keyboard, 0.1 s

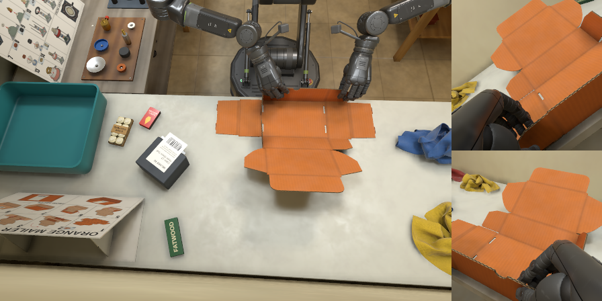R 160 883 576, 52 86 -1, 7 -6 -100, 0, tips 16 40 124, 22 52 126, 4 51 124, -12 49 122, -28 49 110. L 354 891 569, -13 98 -14, 15 16 98, 20, tips 15 -29 125, 21 -64 125, 4 -64 125, -12 -65 121, -28 -67 109. Base. Camera 1709, -4 93 38, 100 4 0

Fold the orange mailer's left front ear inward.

R> f1 L> d3 r1 s7 j1
